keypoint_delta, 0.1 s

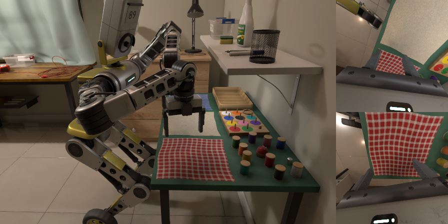R 44 375 658, 0 100 0, 98 0 19, 110. L 9 376 845, 1 100 0, 98 -1 19, 59. Base. Camera 1212, -1 42 91, 100 3 0

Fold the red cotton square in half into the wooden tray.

R500500500 L500500500499500500499500500 B519500439
